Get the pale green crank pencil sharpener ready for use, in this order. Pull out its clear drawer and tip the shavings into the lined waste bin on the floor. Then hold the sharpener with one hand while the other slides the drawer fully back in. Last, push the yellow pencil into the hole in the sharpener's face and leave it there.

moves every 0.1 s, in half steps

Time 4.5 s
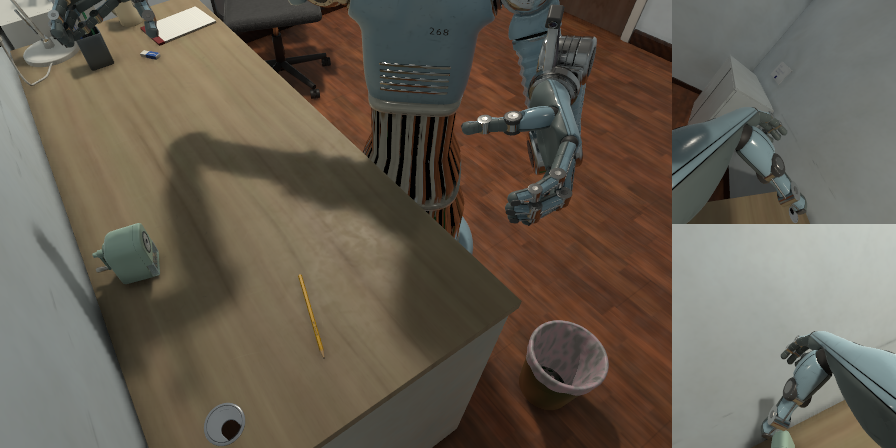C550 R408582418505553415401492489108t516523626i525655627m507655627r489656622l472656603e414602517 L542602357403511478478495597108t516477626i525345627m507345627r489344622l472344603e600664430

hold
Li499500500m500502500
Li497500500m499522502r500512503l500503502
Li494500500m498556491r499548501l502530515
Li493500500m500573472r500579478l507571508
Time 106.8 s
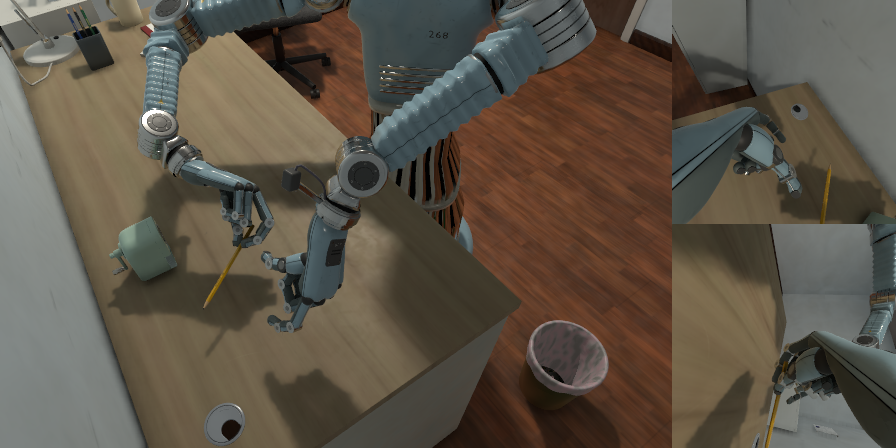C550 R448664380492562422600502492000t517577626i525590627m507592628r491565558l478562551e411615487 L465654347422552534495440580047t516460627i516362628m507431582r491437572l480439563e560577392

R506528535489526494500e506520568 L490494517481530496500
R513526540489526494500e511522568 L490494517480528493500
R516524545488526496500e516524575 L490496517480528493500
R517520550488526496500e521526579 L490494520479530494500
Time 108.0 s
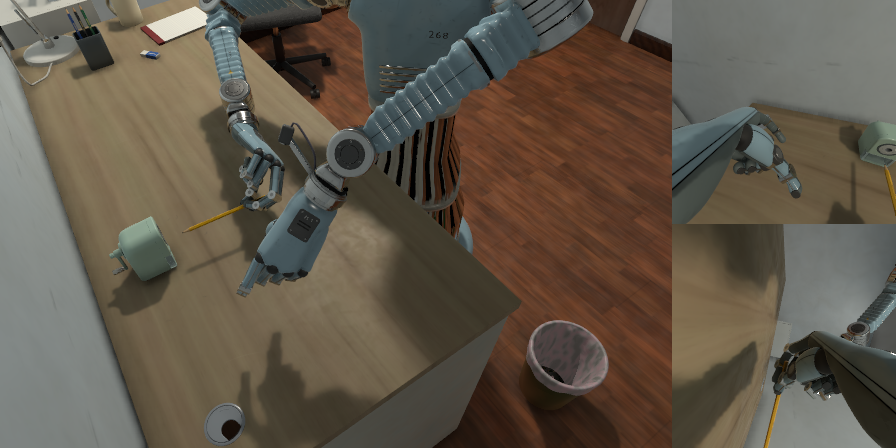C550 R447668406449546427579491440000t517577626i525590627m507592627r491565558l478562551e425625531 L459653359458580544544476586047t516460627i516362628m507431582r491437572l480439563e558572393

R476494505499510502500t499503499m500495497 L492496511488514496500
R480496497499506502500 L494496508492510497500
R490498497 L496498505497506498500
hold
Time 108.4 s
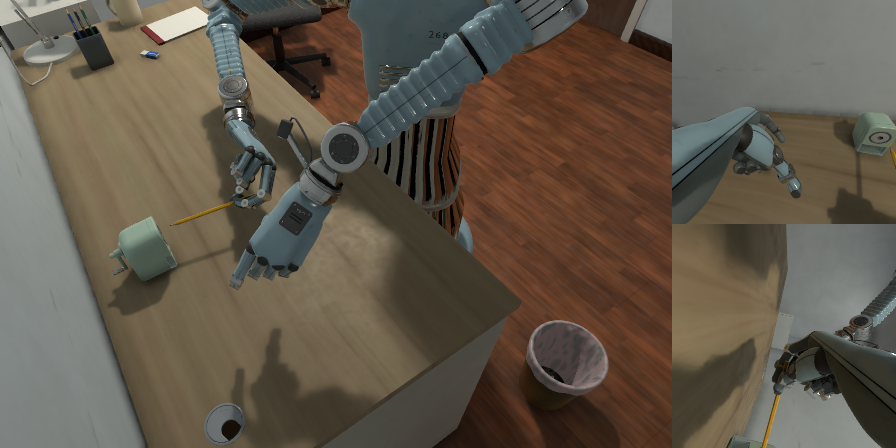C550 R441667407444544430575492434000t517576626i525590627m507592627r491565558l478562551e426625533 L457652361466584541552481583047t516460627i516362628m507431582r491437572l480439563e556571394

R500500500
hold
hold
R497498500499496502500
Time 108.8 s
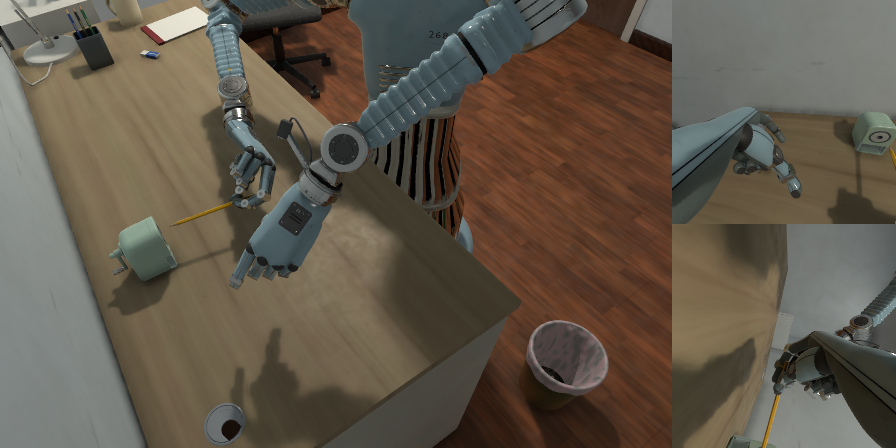C550 R441667407444544430575492434000t517576626i525590627m507592627r491565558l478562551e426625533 L457652361466584541552481583047t516460627i516362628m507431582r491437572l480439563e556571394

R493498500499492502500
R490500500499488502500
R490500500499488502500
R491500498499490502500
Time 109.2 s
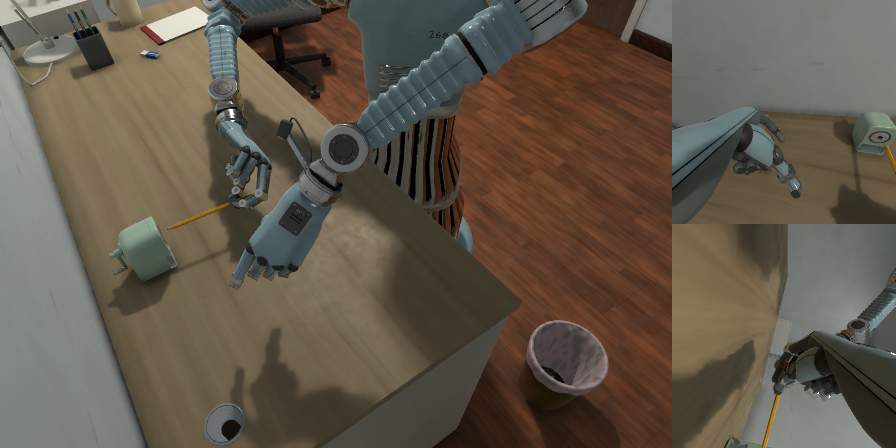C550 R440667407449543426580492440000t517576626i525590627m507592627r491565558l478562551e426626533 L457652361466584541552481583047t516460627i516362628m507431582r491437572l480439563e556571394

R493500500499492502500
R496500499500494500500
R498498499500498500500
hold
